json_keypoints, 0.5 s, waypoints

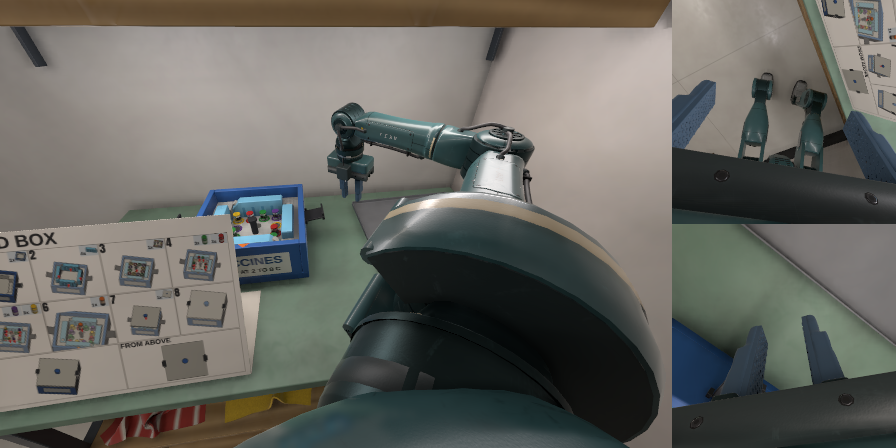R 346 -614 947, 0 -15 -99, -100 -1 1, 31. L 470 103 1190, 0 0 -100, 0 -100 0, 110. Base. Head -59 38. Camera 74 -74 1310, 41 -68 -61, -86 -51 0
{"right": {"points": [346.2, -596.0, 1066.1, 371.4, -613.2, 947.3, 320.3, -614.0, 947.6]}, "left": {"points": [469.7, 103.1, 1309.7, 469.6, 38.0, 1189.8, 469.6, 168.0, 1189.7]}, "base": [0.0, 0.0, 0.000], "head": [-1.031, 0.660]}

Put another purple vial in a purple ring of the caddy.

{"right": {"points": [172.5, -698.5, 1035.4, 197.3, -705.0, 915.5, 146.5, -710.2, 916.1]}, "left": {"points": [469.5, 103.0, 1309.8, 469.5, 38.0, 1189.8, 469.5, 168.0, 1189.8]}, "base": [0.0, 0.1, 0.000]}
